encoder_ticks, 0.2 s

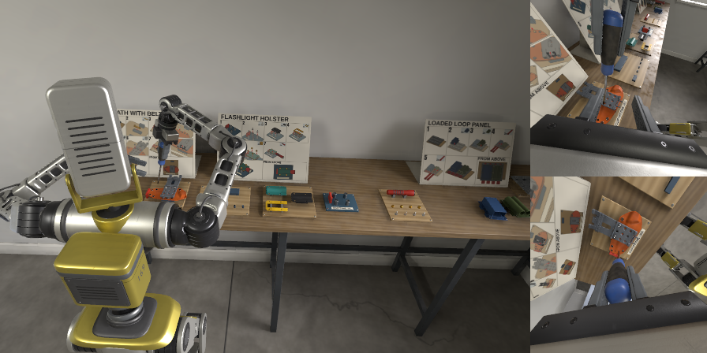R joints 102 14 -78 74 -74 94 115, 476 12 218, -4 27 -96, -79 -60 -14, 29. L joints 51 53 -38 122 -87 59 -21, 425 79 178, 28 -81 -52, -96 -28 -9, 50. Torso joints 382. Base. Camera -571 -389 916, 80 0 -60, 3 -100 4
3206,2211,1157,2887,1212,3119,3357,29,2623,2650,1610,3441,1061,2723,1810,50,382,0,0,2048

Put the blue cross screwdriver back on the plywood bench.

3172,2263,1193,2944,1223,3089,3242,20,2640,2653,1620,3469,1055,2725,1844,46,382,0,0,2048
